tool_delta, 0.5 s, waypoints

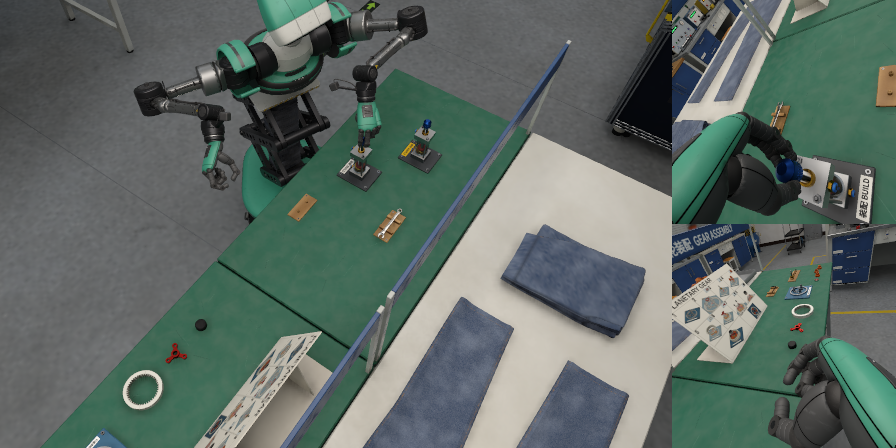R -288 1303 984, 60 67 -44, -60 2 -80, 7, tips 17 32 106, 18 63 108, 7 43 74, -10 40 66, -21 39 59. L 109 1387 1243, 0 100 1, -13 -1 99, 18, tips 15 -29 125, 25 -62 126, 6 -62 125, -10 -41 57, -22 -42 51. Base. Camera 1574, 1 84 55, 100 -2 0

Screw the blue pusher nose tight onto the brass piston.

R500500500t500500500i500500500m500500500r500500500l500500499 L502498500501501612485t501485496i498510497m500505498r500498499l500500500 B500500500
